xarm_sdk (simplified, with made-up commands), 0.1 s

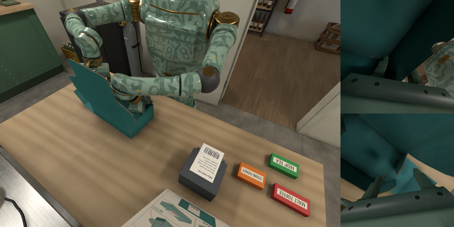R 527 -138 93, 21 3 -98, 73 -67 13, 84. L 449 77 38, -49 9 -86, -82 -37 43, 48. Base. Camera 829 408 550, -58 -33 -74, -52 86 2
right.set_servo_cartesian([527.3, -137.9, 93.3, 172.3, -9.4, 49.0])
right.set_gripper_position(647)
left.set_servo_cartesian([448.6, 76.9, 37.9, 153.3, 14.6, -73.1])
left.set_gripper_position(368)
base.move(0.0, 0.0, 0.0)

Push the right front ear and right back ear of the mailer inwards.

right.set_servo_cartesian([528.3, -143.0, 98.9, 172.8, -6.5, 57.5])
left.set_servo_cartesian([444.2, 78.7, 27.1, 149.4, 15.4, -74.3])
left.set_gripper_position(352)
